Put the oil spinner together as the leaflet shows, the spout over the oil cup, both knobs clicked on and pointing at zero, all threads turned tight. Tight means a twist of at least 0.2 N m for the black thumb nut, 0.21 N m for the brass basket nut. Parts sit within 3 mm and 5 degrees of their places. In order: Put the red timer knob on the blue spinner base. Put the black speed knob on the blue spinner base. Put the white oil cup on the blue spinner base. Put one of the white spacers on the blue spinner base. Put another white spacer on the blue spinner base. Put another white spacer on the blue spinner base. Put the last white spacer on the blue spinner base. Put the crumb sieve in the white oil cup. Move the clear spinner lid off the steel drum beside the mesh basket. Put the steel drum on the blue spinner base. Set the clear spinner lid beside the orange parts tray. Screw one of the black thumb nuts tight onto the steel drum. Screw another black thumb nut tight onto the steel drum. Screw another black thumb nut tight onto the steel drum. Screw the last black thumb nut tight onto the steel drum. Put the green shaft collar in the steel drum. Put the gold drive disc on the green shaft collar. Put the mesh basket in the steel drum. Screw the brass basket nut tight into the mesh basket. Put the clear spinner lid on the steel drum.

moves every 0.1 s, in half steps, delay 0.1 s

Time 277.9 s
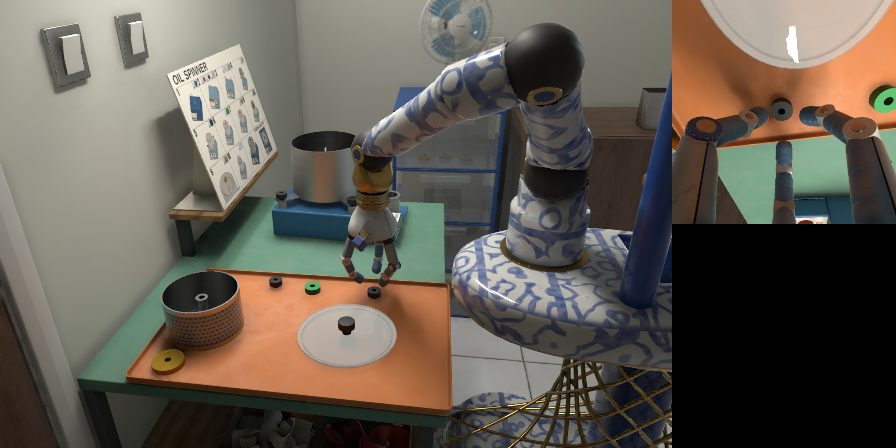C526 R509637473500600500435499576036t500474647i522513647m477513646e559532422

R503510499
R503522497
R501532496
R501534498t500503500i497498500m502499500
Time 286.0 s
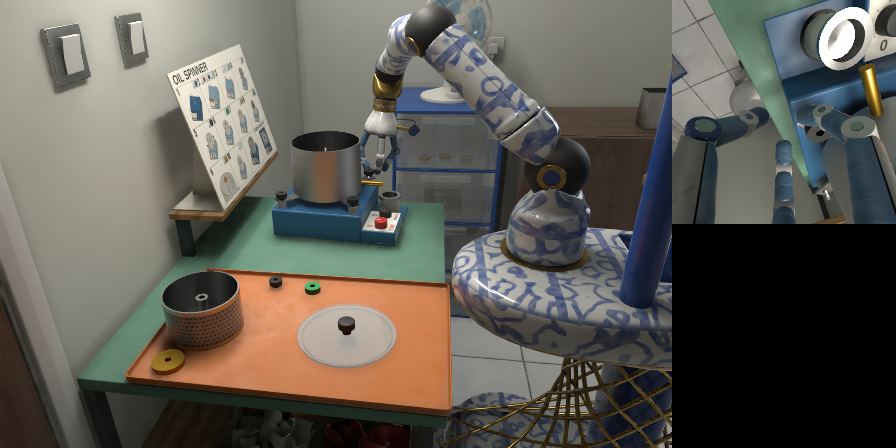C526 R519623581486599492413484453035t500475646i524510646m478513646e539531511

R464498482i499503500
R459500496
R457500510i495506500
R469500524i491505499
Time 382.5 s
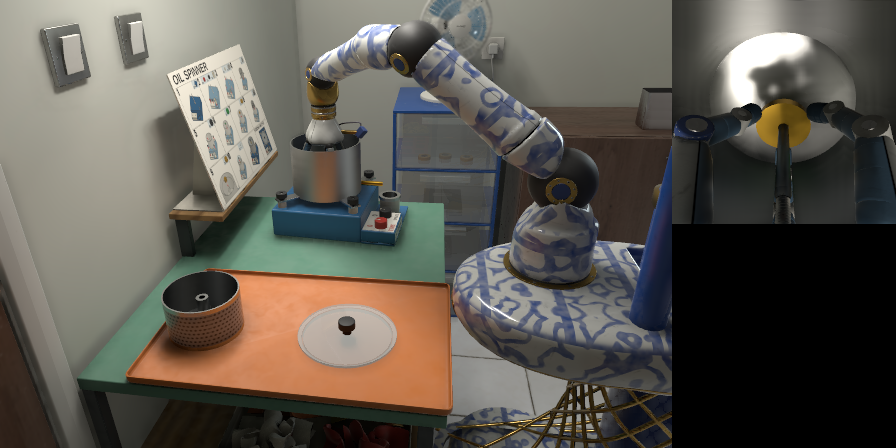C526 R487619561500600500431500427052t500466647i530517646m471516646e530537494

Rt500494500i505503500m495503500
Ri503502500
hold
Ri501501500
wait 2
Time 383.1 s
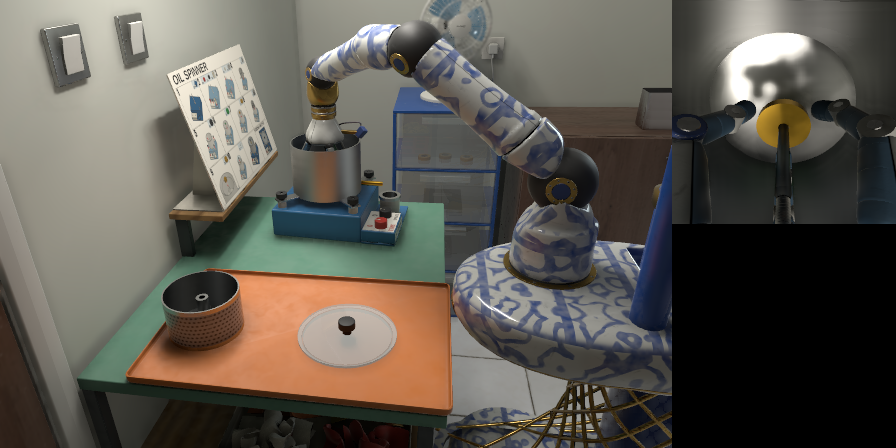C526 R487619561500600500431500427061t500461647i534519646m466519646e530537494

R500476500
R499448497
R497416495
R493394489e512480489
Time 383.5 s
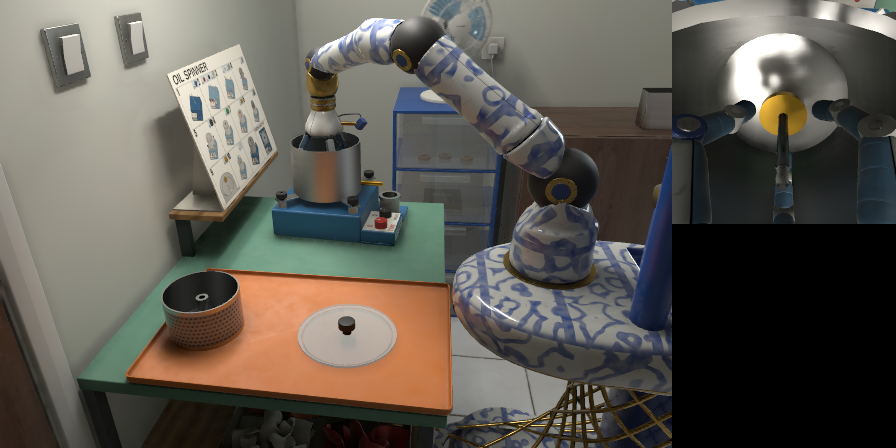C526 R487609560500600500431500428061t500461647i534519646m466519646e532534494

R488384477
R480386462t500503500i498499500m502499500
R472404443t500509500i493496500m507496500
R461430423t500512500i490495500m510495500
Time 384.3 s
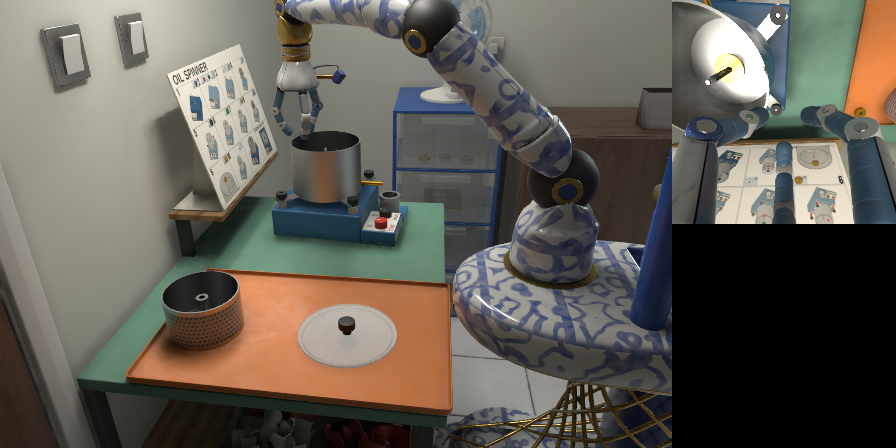C526 R472584532500600501431500428035t500475647i522513646m477514646e533526478

R445544393t500506498i496497498m506496498e484504443
R445544393t500501500i501500500m500499500
R445546393t500504499i495497499m505497499
R447546393t500498501i500500501m500500501
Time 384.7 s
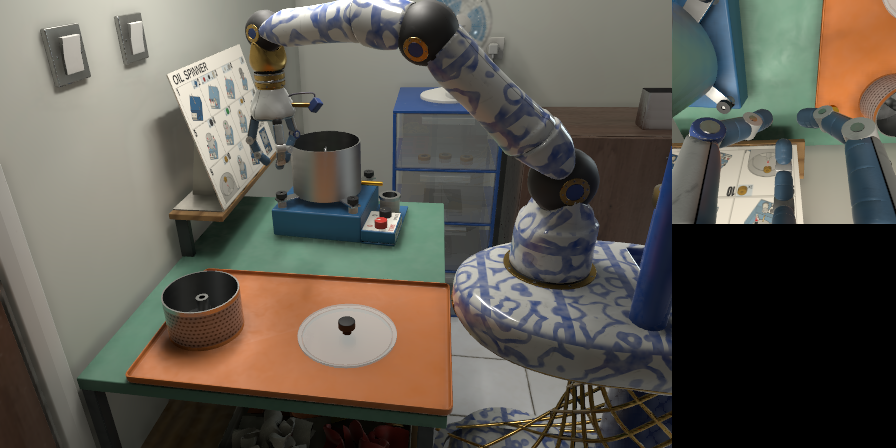C526 R460594509500600501431501428029t500479646i520512646m480511646e530528467

R447546393
R445546393
R445546393
R447546393e469542457
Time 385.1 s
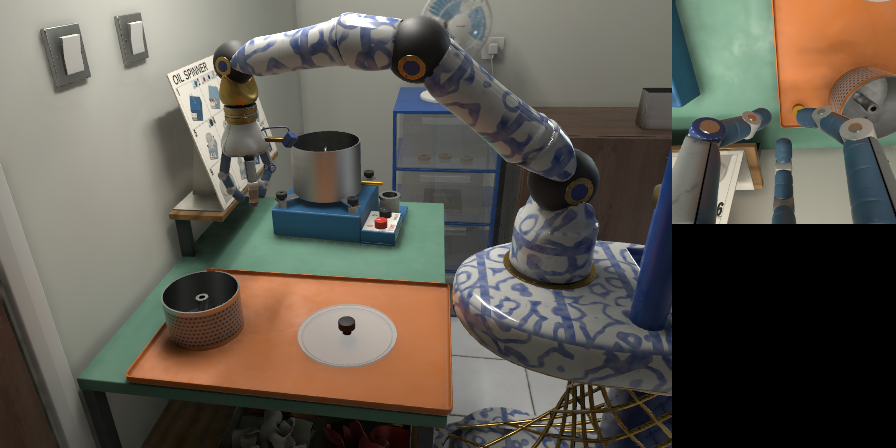C526 R449604487500600501431501428029t500477647i520511646m480511646e524534458

R447548393e468550456
R447548393
R449548400
R453546408497500501500
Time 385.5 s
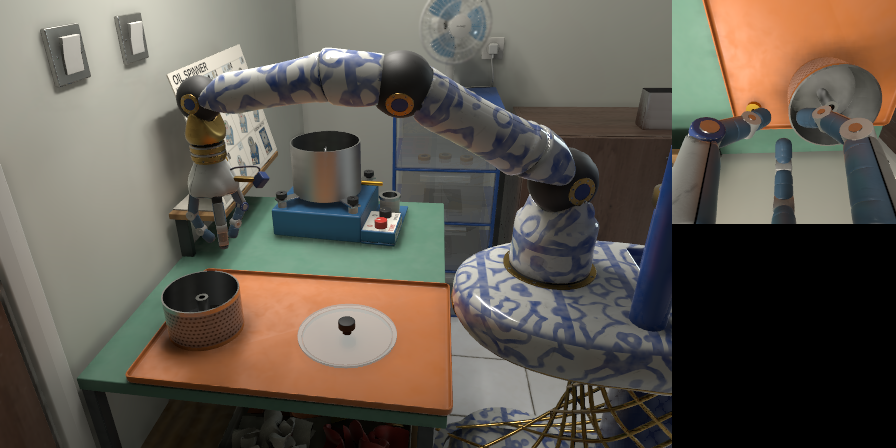C526 R437614465501600501431501428029t500477647i520511646m480511646e517546450

R463540425
R474532448
R487516475
hold
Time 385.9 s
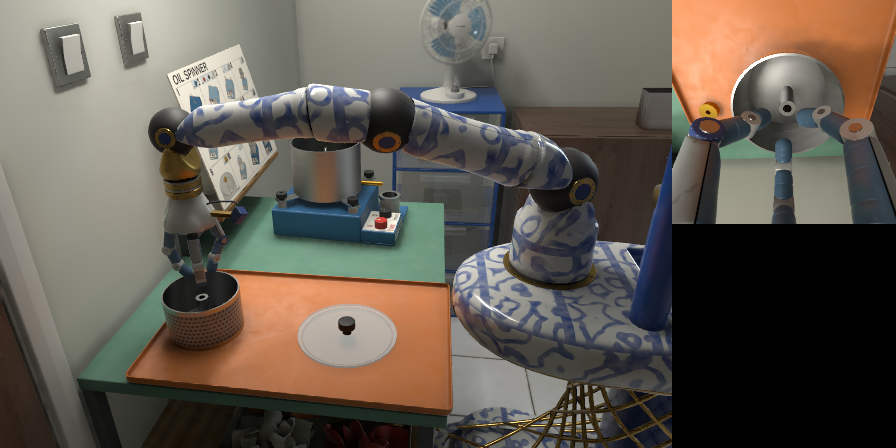C526 R431620453501600500431501427029t500477647i520511646m480511646e512556448

hold
hold
R500516500
R497534501
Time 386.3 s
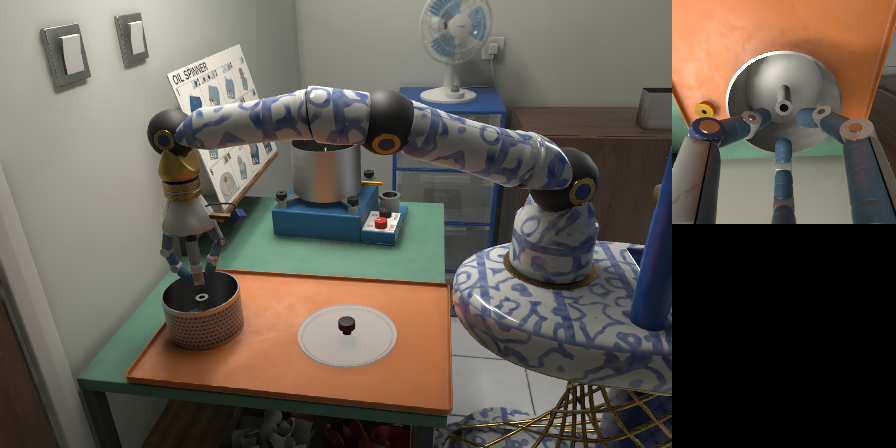C526 R431622453500600500431500428029t500477647i520511646m480511646e512556448

R497548501
R499552502t500503500i498499500m502499500
R500546500t500505500i496498500m504498500
R500532500t500505500m504498500
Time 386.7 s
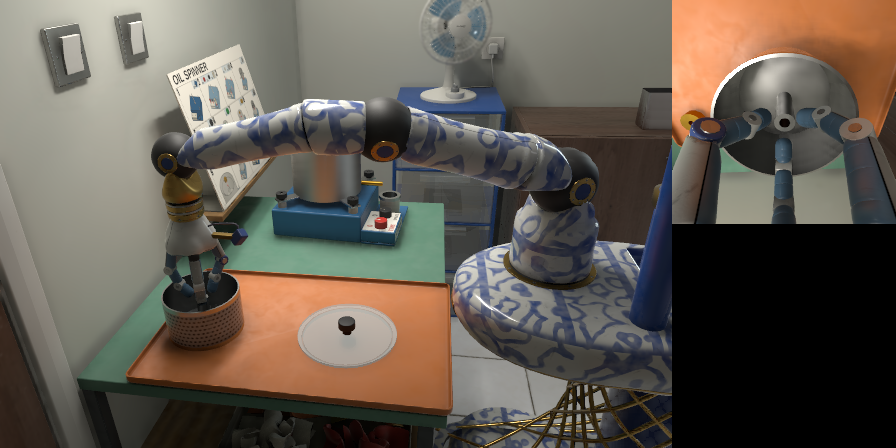C526 R431632453500600500431500427026t500479647i518511646m482510646e511559447

R502516501t500505500i496498500m504498500
Rt500505500i496498500m504498500
Rt500503500i496498500m504498500
Rt500500499i501500500m502499500
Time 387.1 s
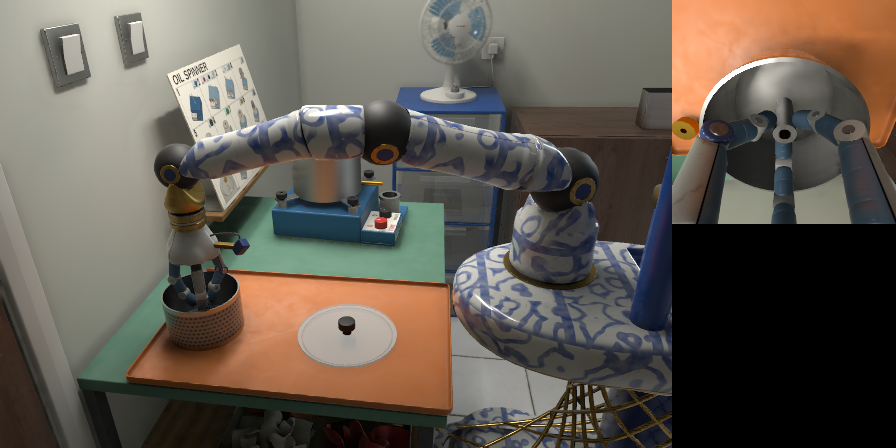C526 R431634453500600500431500427018t500483647i516509647m485508647e511559447

Rt500509496i490494495m510495495
Rt500517491i481489488m519489488
R500500500i480488488m519489488
Ri481489488m517490489
hold
Rt500514493
R500496500
R501480503
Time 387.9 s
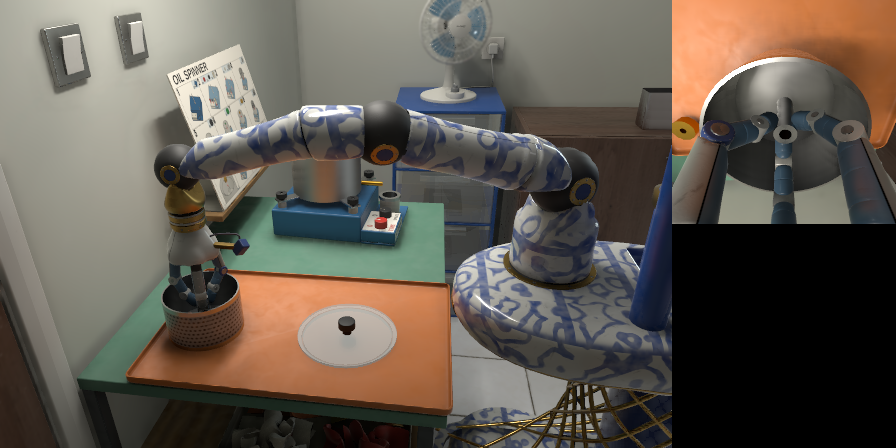C526 R431634453500600500431500427015t500485646i514509646m487507646e511559447

R504460508
R511434524
R522416543t500515492i481488487m519491488e520450508
R533410563t500517490i478486485m521489486
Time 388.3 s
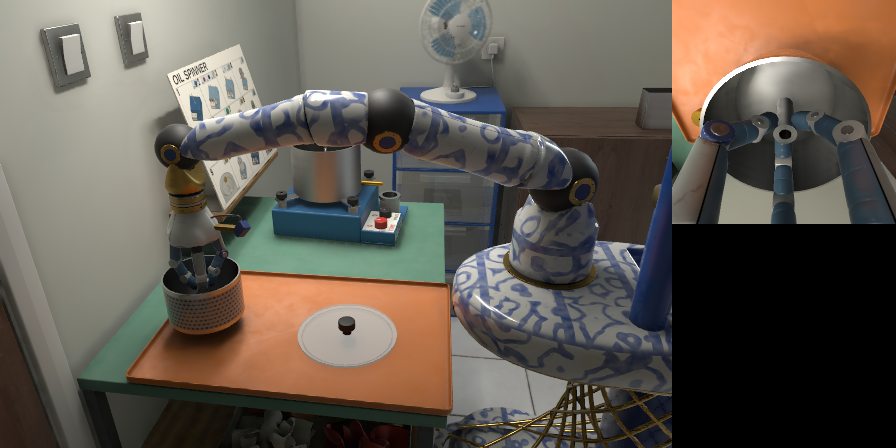C526 R433622458500600500431500428015t500485646i514509646m487507646e514552448

R539416575t500519489i476485483m523488484
R543422589t500520489i475485482m524487483
R547428592i475484482
R550434595m524488483
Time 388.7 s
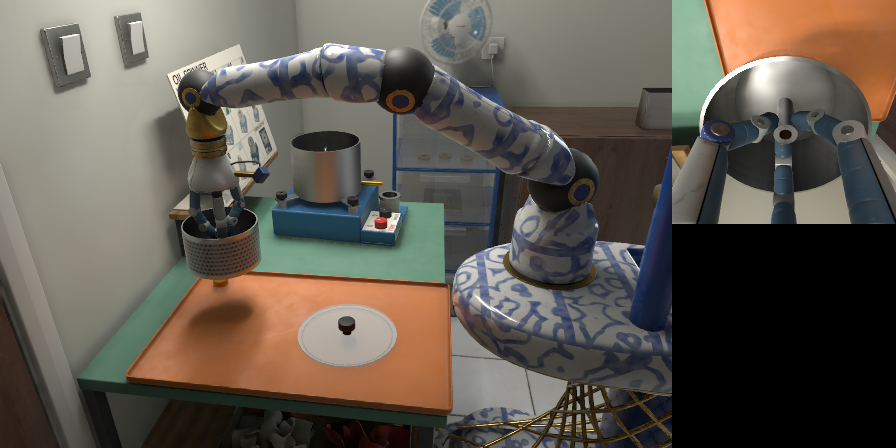C526 R442606475499600500431499428014t500486646i514509646m487507646e521539454

R549438597
R551440600
R551442598e523470534
R551442598
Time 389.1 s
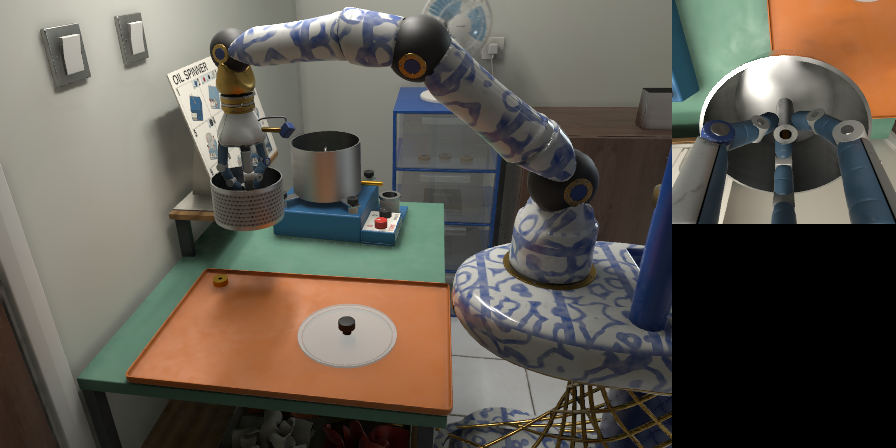C526 R453593496500600499431499428014t500486646i514508646m487507645e528530462

R549444599
R550446602
R552448602
R552448600
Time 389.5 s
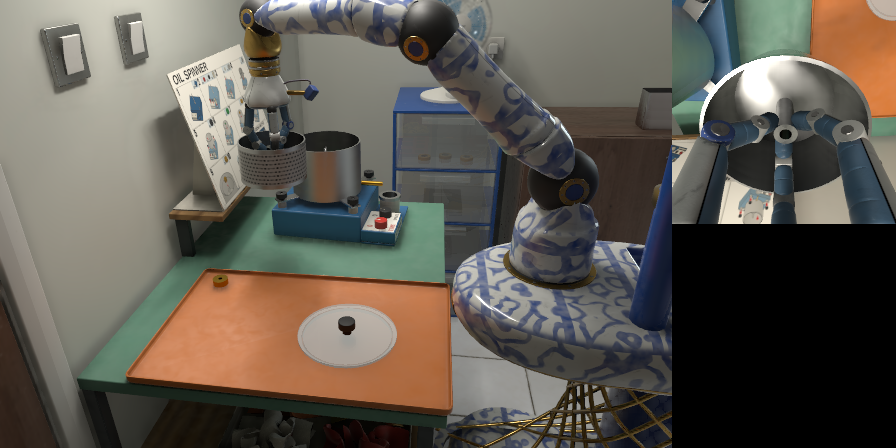C526 R464582517500600499431499428014t500486646i514508646m487507645e532527472

R552452602
R551458604
R553462607
R555470607
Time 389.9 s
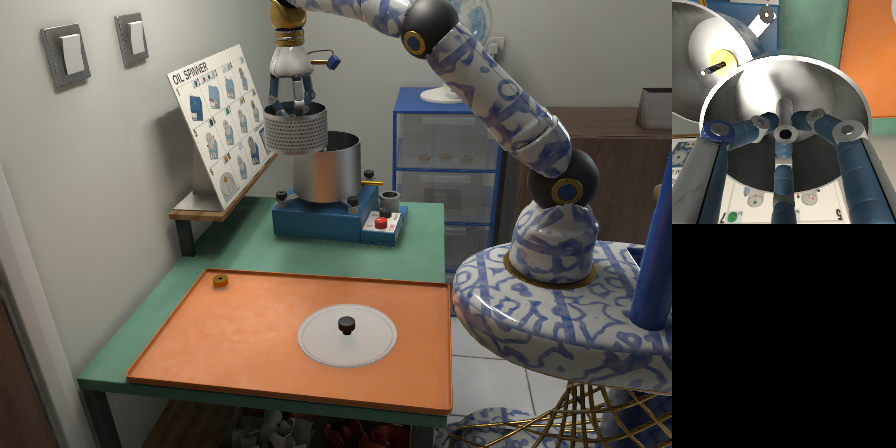C526 R476573539500600499431500428014t500486646i514508646m487507645e534528486

R553482605
R547506592e506526554
R539526575e506520535
R524538545
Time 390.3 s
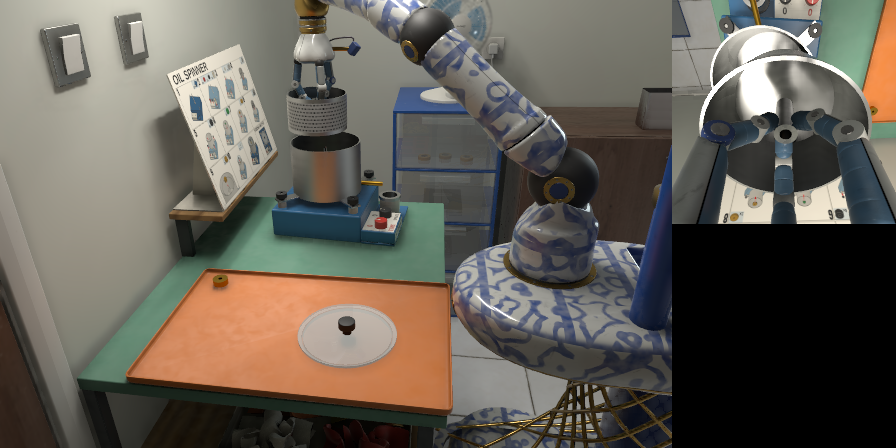C526 R486573558500600499431499427014t500486646i514508646m487507645e535533498

R512540523
R503526505
hold
R503498499502500501500i474484481m524489484
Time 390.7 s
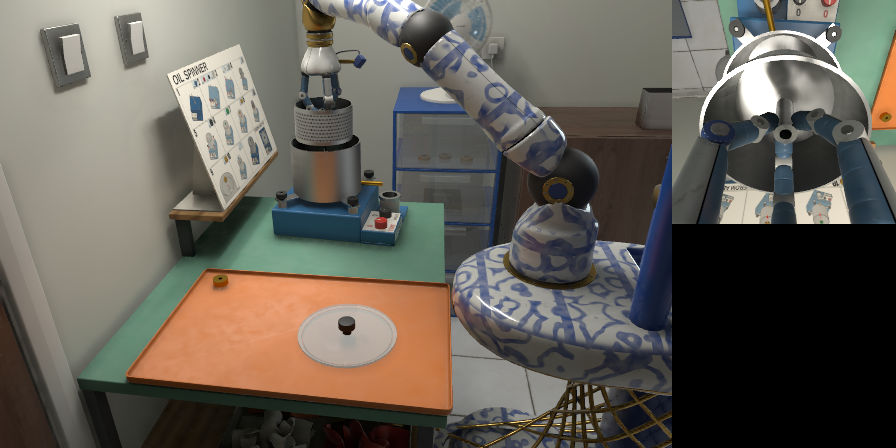C526 R487579561500600499431500428014t500486646i514508646m487507645e535533498

hold
R500498500
R500502500
R500514500
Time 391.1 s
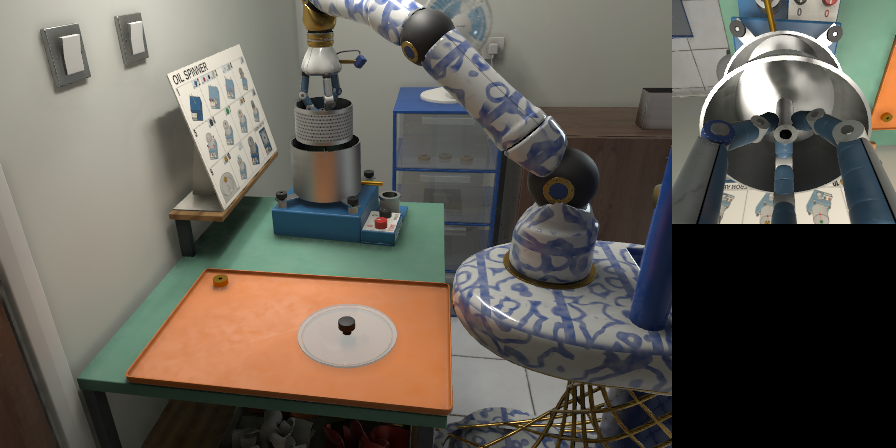C526 R487579561500600500431500428014t500486646i514508646m488507645e536532498

R502526501
R500534500
R501536498
R501532498
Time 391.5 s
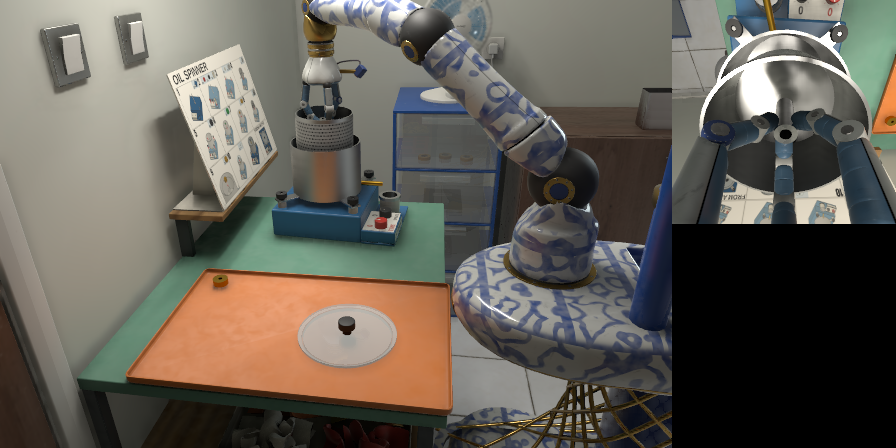C526 R488586561500600500431500427014t500486646i514508646m488507645e535532496

R502526501
R502514501
hold
hold
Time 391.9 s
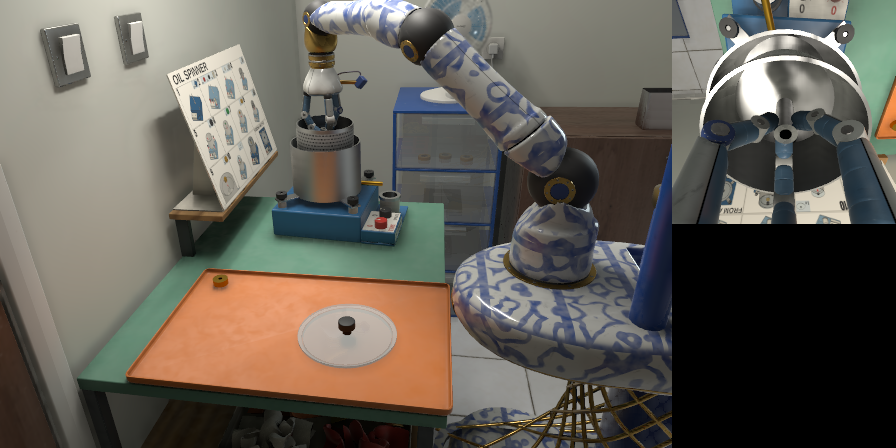C526 R488590561500600500431500427014t500486646i514508646m488507645e535532495

hold
R498516499
R498534499
R500550500
R502556501
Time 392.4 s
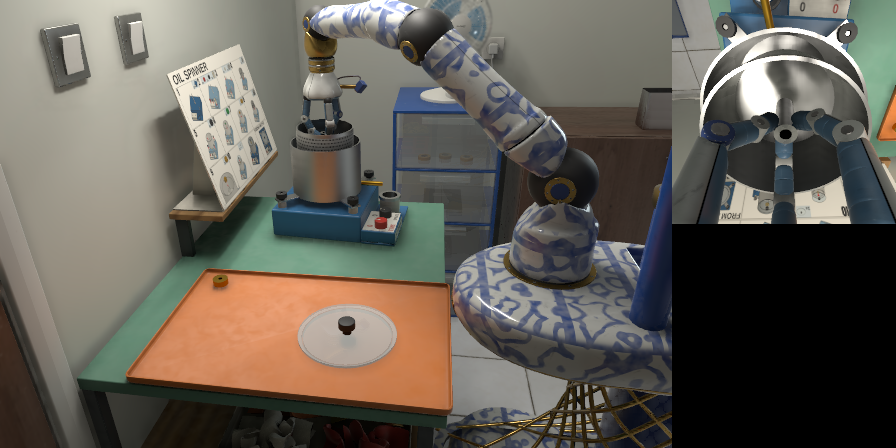C526 R487595561500600500431500427014t500486646i514508646m488507645e534532495

R500550500e487510494
R501538498t501515493i480487487m519492489
R501518498t500505498i493495497m507497497
Rt500499500i500501500m499500500
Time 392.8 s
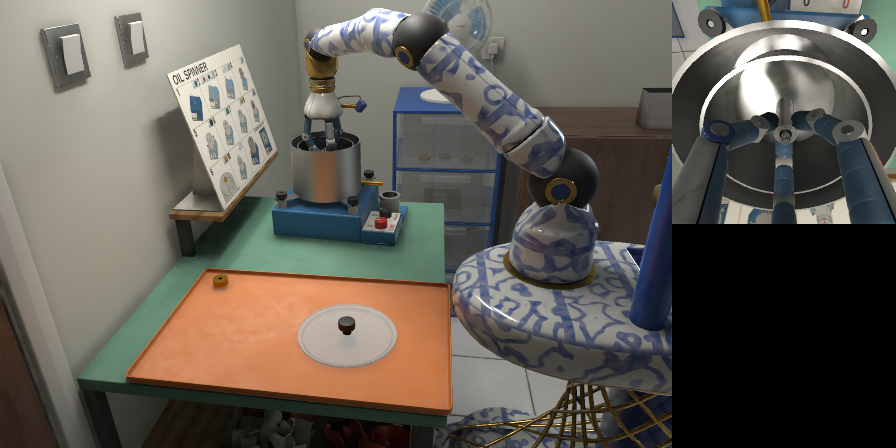C526 R488605561500600500431500428014t500485646i514508646m487507646e532534494

R500500500i501501500m499500500
Rt500499499i501501499m499501499
Rt500498499i502501499m499501499
Rt500495500i504502500m496503500
Rt500494500i504502500m495503500
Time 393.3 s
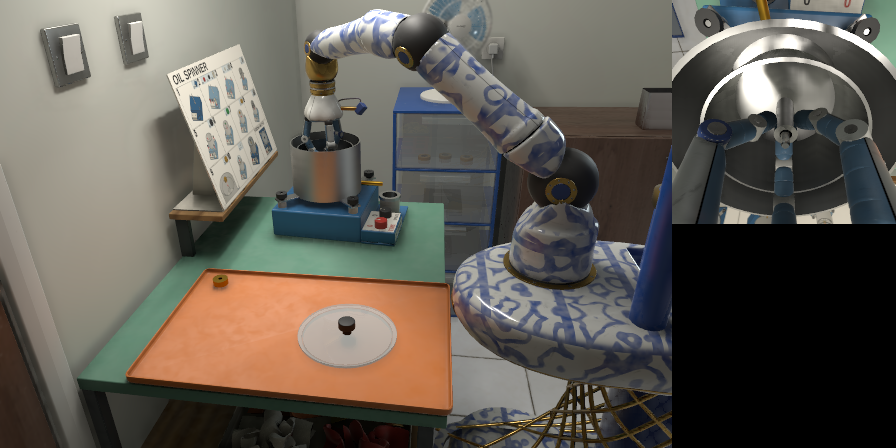C526 R488605561500600500431500427021t500482646i517510646m485509646e532534494

Rt500496501i502501501m496502501
hold
hold
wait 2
R501476498t500494500i505502500m496503500
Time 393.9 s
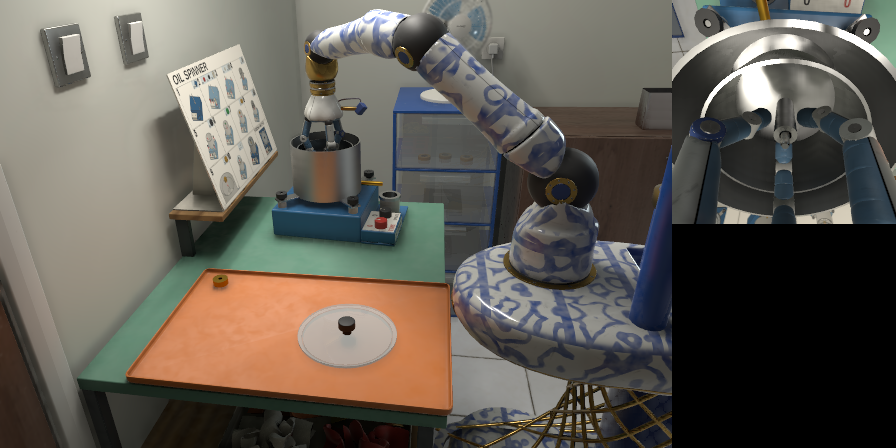C526 R488605561500600500431500427029t500477647i520512647m480511647e532534494

R500450494i505503500m495503500
R494428479500502500500
R487422460
R477432434500502500500
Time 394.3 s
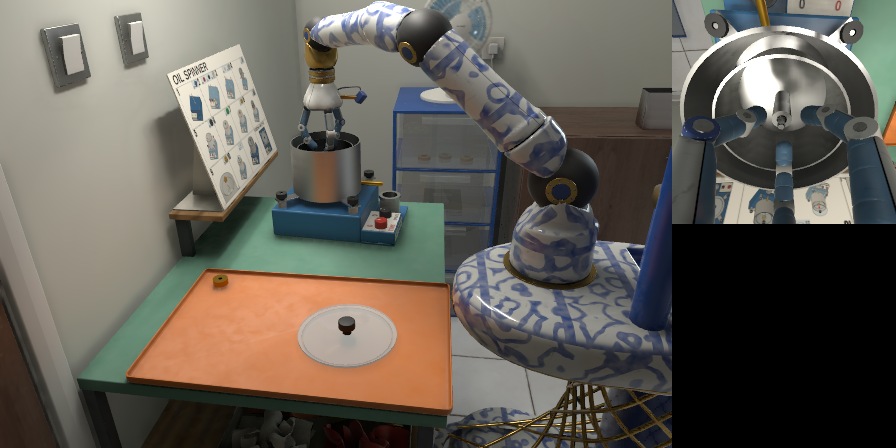C526 R487594558500600500431500428040t500472647i524514647m476514647e535530491

R467456412500504500500
R456484398499506497500
R447508393498506499500e490490438
R443528394498506499500e483500440
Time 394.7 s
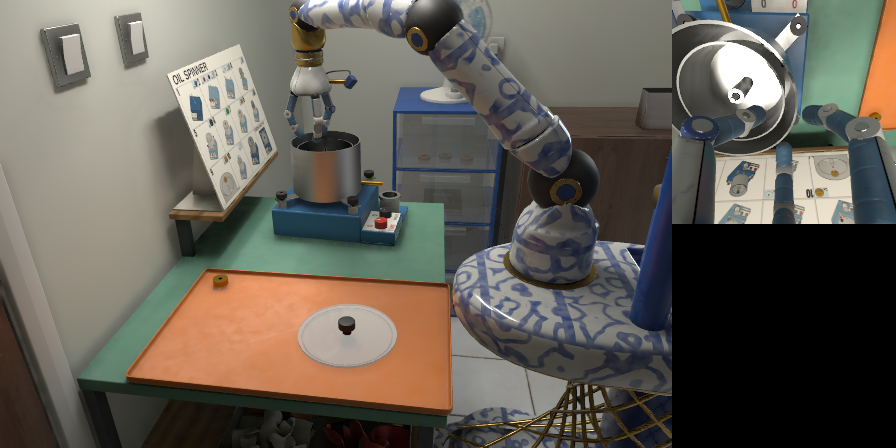C526 R479587540500600500428500430041t500471647i525514647m475514647e535525479

R440538397500506500500
R436548404500506500500
R432552410
R428558415498504499500
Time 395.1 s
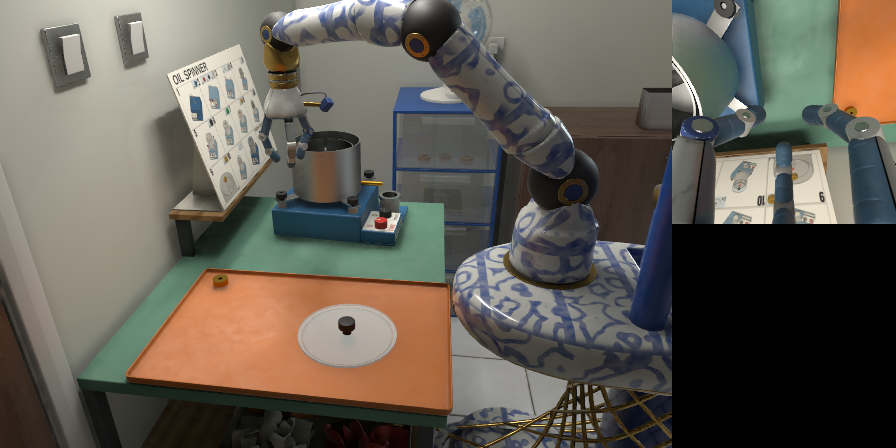C526 R465596519500600501425500434041t500471647i525514647m475514647e529528469

R427560419499506502500
R423564424499506502500
R422566427499506502500
R422572436
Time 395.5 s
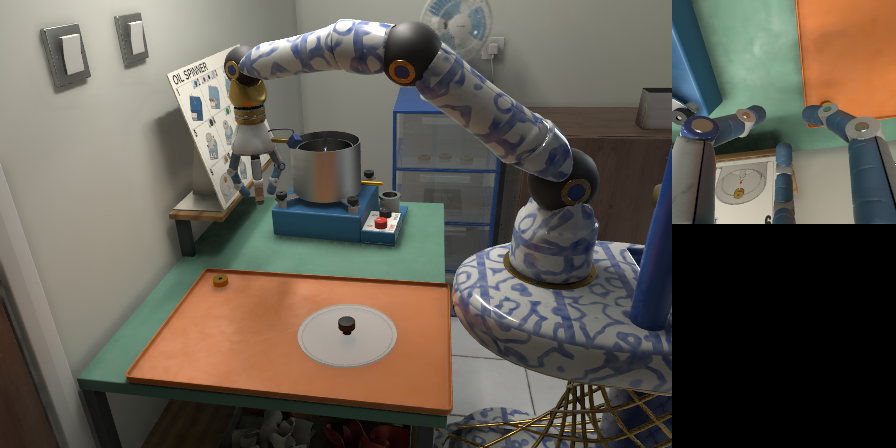C526 R449609502500600500423501436041t500471647i525514647m475514647e520540465

R426578443497504501500
R437588455497504501500
R448592467499504502500
R467578479e476564497
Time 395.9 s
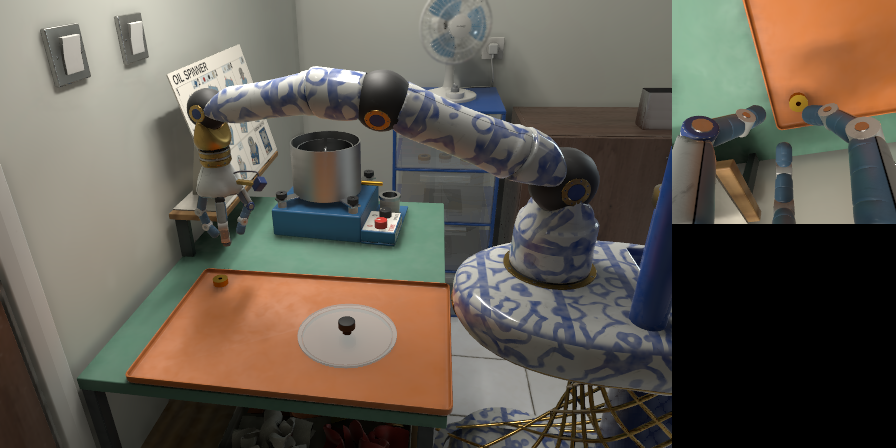C526 R434626490501600500421501439041t500471647i525514647m475514647e510558465

R484560491
R494532498
hold
hold
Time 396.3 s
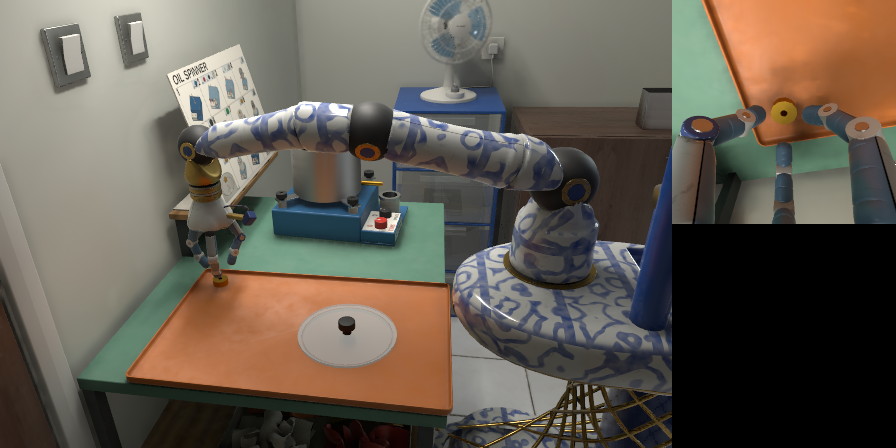C526 R431637488500600500421500439041t500471647i525514647m475514647e508564465

hold
R500510500
R500522500
R500530500
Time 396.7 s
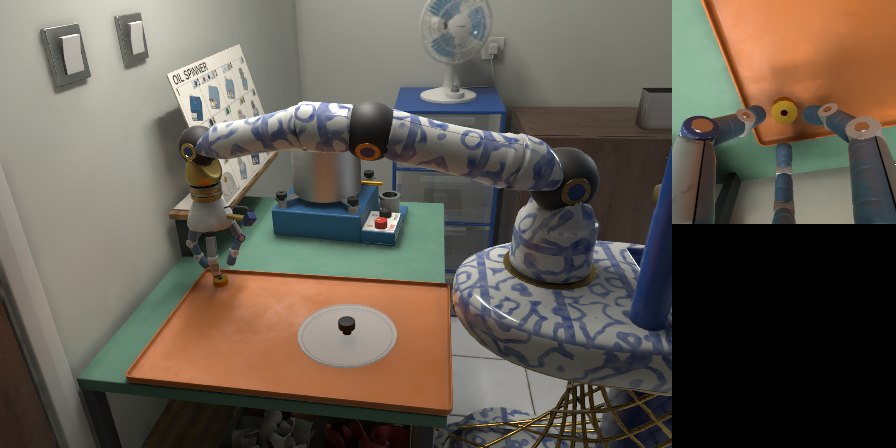C526 R431638488500600500421500439041t500471647i525514647m475514647e508565465

R500534500t500503500i497498500m502499500
R502530501t500505500i495497500m504497500
R500522500t500505500
R500510500t500505500i495497500m504497500
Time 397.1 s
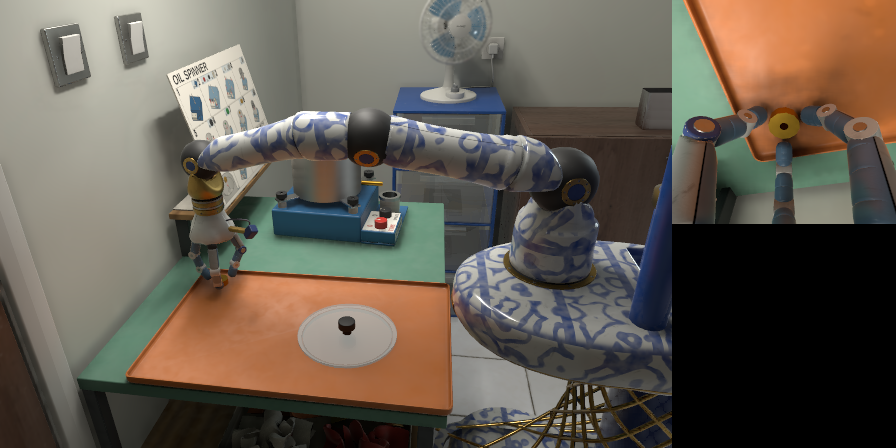C526 R431645488500600500421500439034t500475647i522513647m477513647e507567465

Rt500505500i495497500m505498500
Rt500501500i499499500m505498500
Rt500499500m502499500
Rt500505498i493496497m505497498
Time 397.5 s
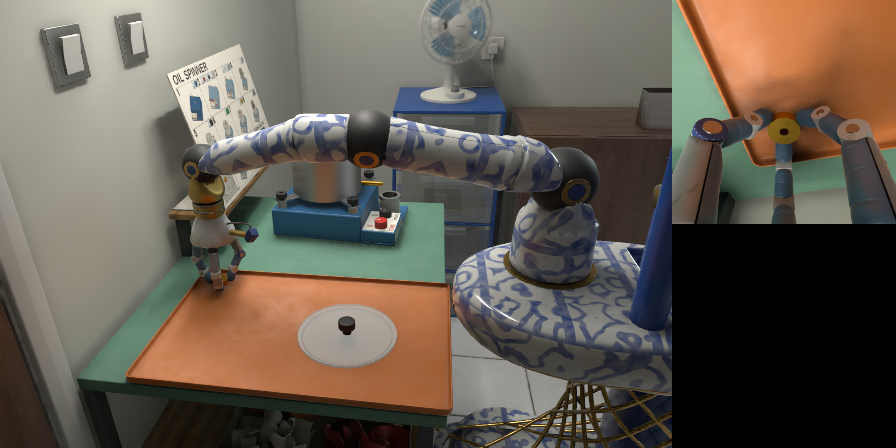C526 R431645488500600500421500439028t500477647i520511647m481511647e507567465

Rt500510496i488493494m510494495
R500496500
R499478502
R501456503m510495495
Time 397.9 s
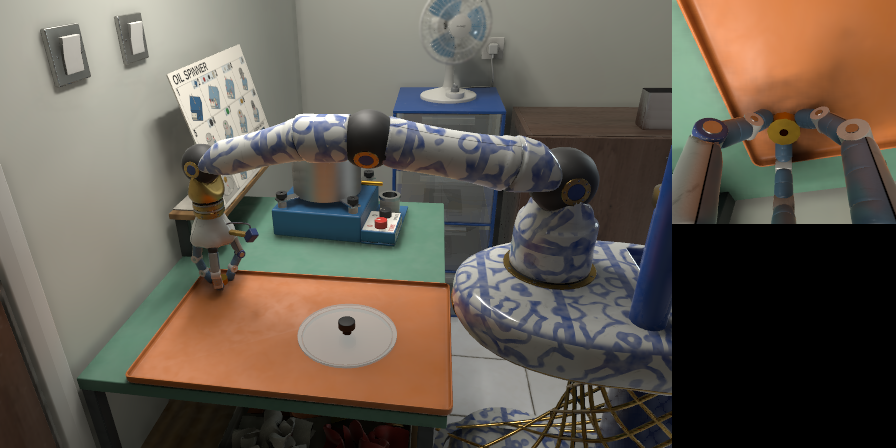C526 R431644488500600500421500439025t500479646i518510646m481510647e507566465

R506426508500498500500m511494495
R512406514500496500500t500509497i488494495
R523392528500494500500t500510496i487493494m513493494
R531388541500490500500t500511495i486492493m514493493
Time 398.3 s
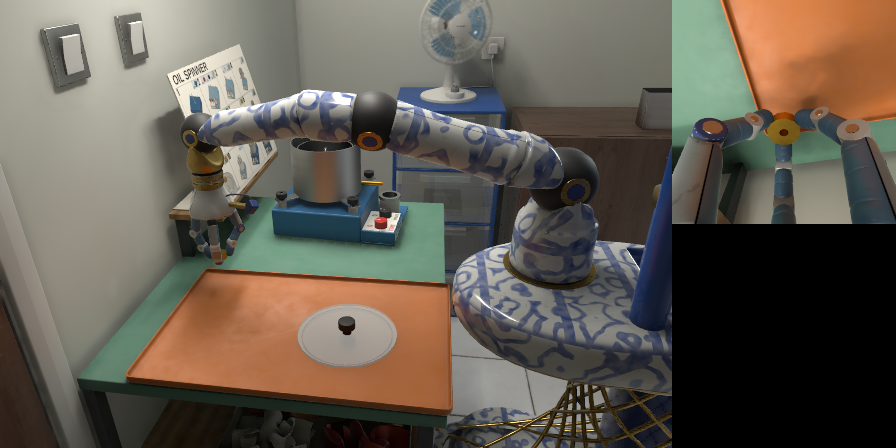C526 R433625492499600500422500437025t500480646i518511646m482510647e511556466

R542394555501486498500e528442517
R549404566501484498500e529446520
R556416574501482498500e532446525
R562424582500480500500e537448530
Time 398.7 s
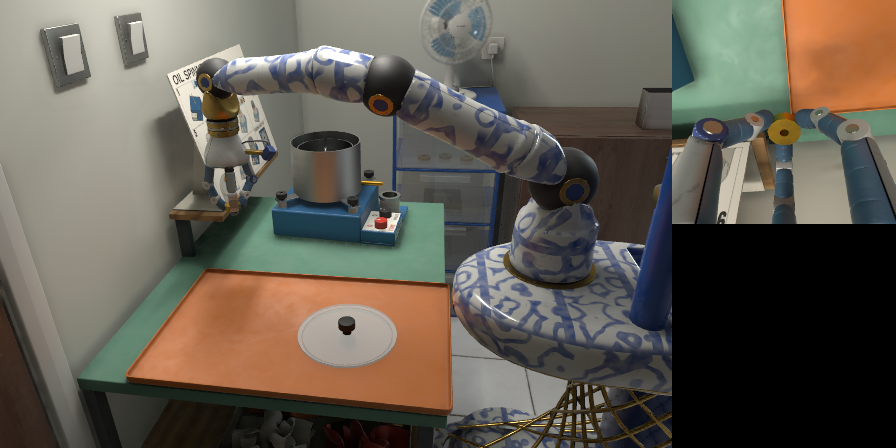C526 R444605505499600500430500429025t500480646i518510646m482511646e517543470

R569436589500478500500e535452534
R570446591501478498500
R571454594501476498500
R575462597501476498500
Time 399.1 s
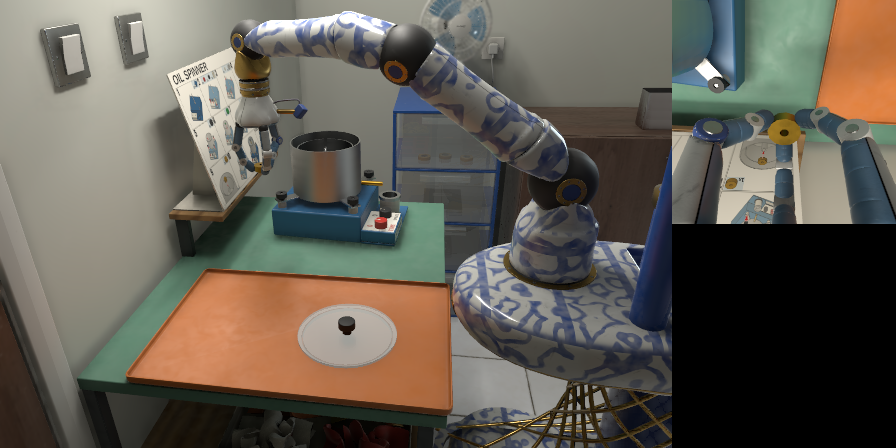C526 R458593524499600500443499418025t500480646i518510646m482511646e526534478

R574468599501476498500
R574472599501476498500
R575476601500476500500t500510496i485493493m514492493
R576480599502476501500
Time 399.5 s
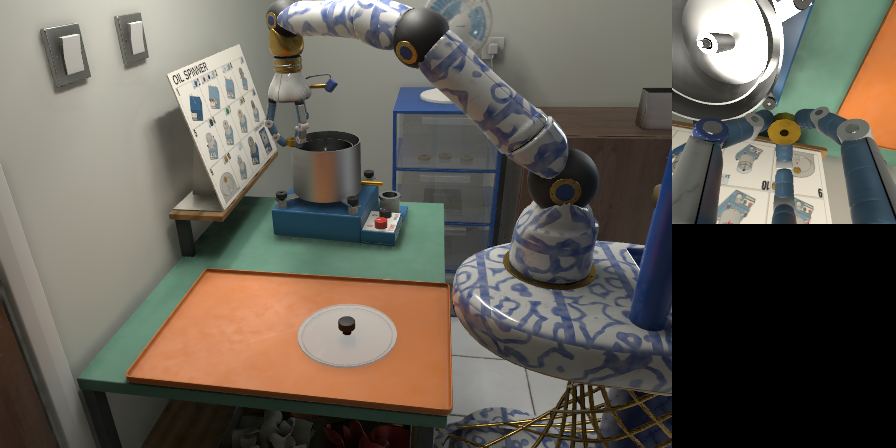C526 R475587545500600499458499409025t500480646i518511646m482511646e533530488

R567486588503478499500e518502541
R555490572501482498500e511508537
R537502549500488500500
R521512527
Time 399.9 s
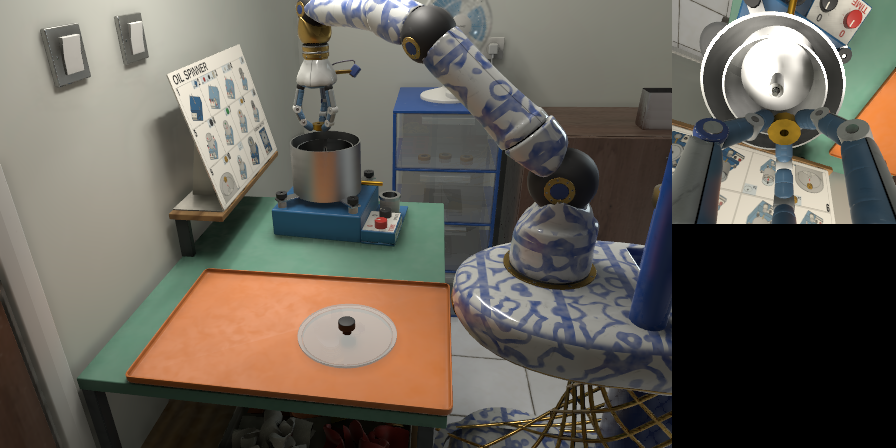C526 R487585560500600499471499404025t500480646i518511646m482511646e536531496

R508510509
hold
hold
hold
R500514500
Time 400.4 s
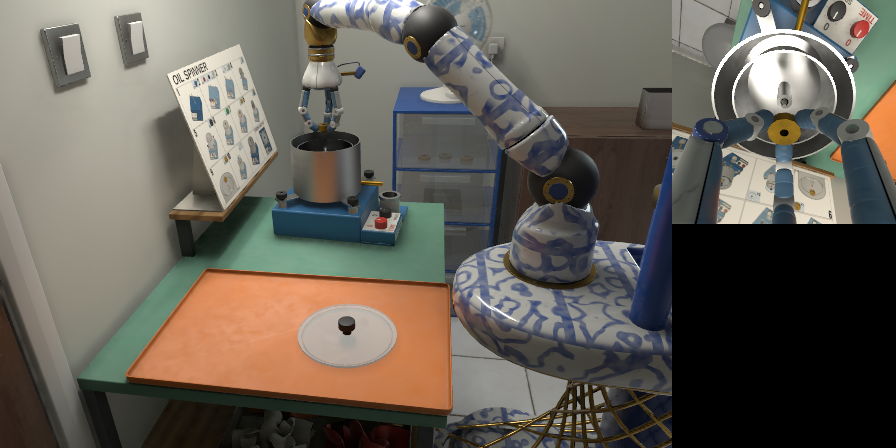C526 R488587561500600500471500404025t500480646i518511646m482511646e536531497

R500530500
R500538500
R500538500
R501534498
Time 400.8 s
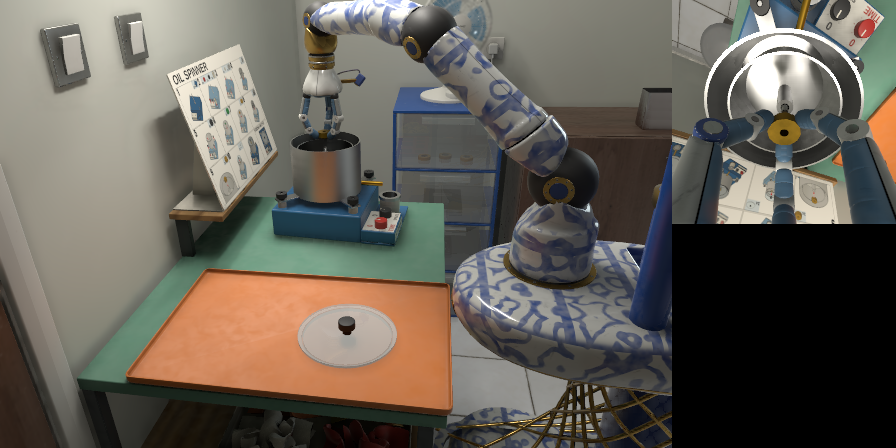C526 R488593561500600500471500404025t500480646i518511646m482511646e536531496

R501528498
hold
R500504500
hold
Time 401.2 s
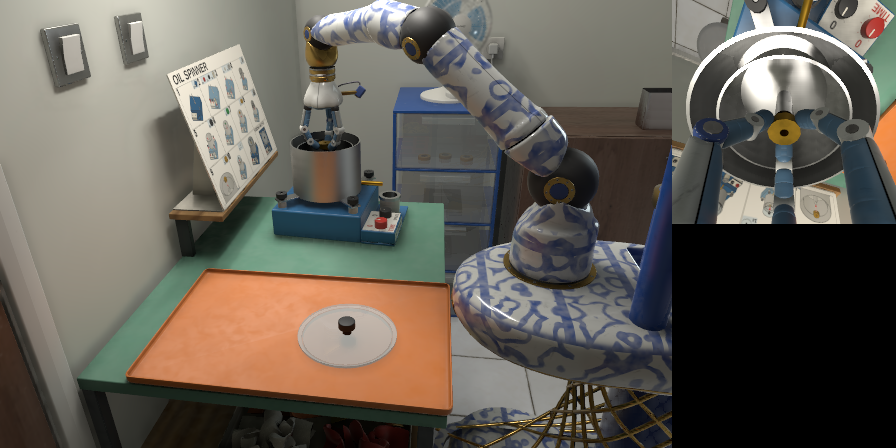C526 R488598561500600500471500404025t500480646i518511646m482511646e535531495

hold
R500506500
R502510501
R500508500
hold
